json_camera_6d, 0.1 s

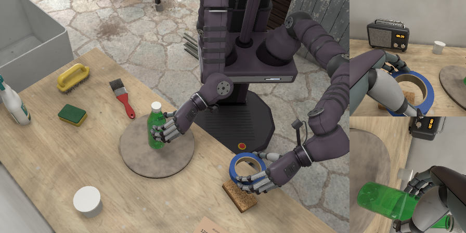R -53 35 1060, -86 18 48, -16 80 -58, 59, tips 15 6 140, 21 79 141, 4 80 141, -13 78 136, -27 75 121. L 229 156 952, -62 13 78, 56 -62 55, 101, tips 15 15 141, 21 -96 142, 4 -106 141, -13 -102 137, -28 -102 121. Camera 994, 0 -59 -81
{"right": {"position": [-0.053, 0.035, 1.060], "rotation": [0.490, 0.575, 0.656, -0.158, 0.798, -0.581], "gripper": 0.059, "thumb": [0.015, 0.006, 0.140], "index": [0.021, 0.079, 0.141], "middle": [0.004, 0.080, 0.141], "ring": [-0.013, 0.078, 0.136], "little": [-0.027, 0.075, 0.121]}, "left": {"position": [0.229, 0.156, 0.952], "rotation": [-0.552, -0.776, -0.304, 0.561, -0.616, 0.553], "gripper": 0.101, "thumb": [0.015, 0.015, 0.141], "index": [0.021, -0.096, 0.142], "middle": [0.004, -0.106, 0.141], "ring": [-0.013, -0.102, 0.137], "little": [-0.028, -0.102, 0.121]}}

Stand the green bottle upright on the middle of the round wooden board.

{"right": {"position": [-0.037, 0.035, 1.057], "rotation": [0.491, 0.573, 0.657, -0.158, 0.800, -0.579], "gripper": 0.070, "thumb": [0.015, -0.003, 0.140], "index": [0.021, 0.088, 0.141], "middle": [0.004, 0.088, 0.141], "ring": [-0.012, 0.086, 0.136], "little": [-0.027, 0.085, 0.121]}, "left": {"position": [0.229, 0.156, 0.952], "rotation": [-0.552, -0.776, -0.305, 0.561, -0.616, 0.553], "gripper": 0.086, "thumb": [0.015, -0.016, 0.145], "index": [0.017, -0.082, 0.142], "middle": [0.007, -0.087, 0.141], "ring": [-0.012, -0.096, 0.138], "little": [-0.028, -0.103, 0.120]}}
